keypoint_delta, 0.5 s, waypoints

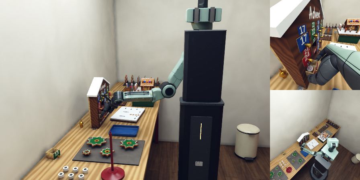R -258 658 1663, -59 80 8, 14 1 99, 33, tips 19 20 149, 20 92 150, 8 54 75, -14 52 67. Base. Camera 1611, -1 28 96, 100 2 0

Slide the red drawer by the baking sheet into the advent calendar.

R496499499501500517498499487t502517497i502484497m500500500r500500500 B500500500
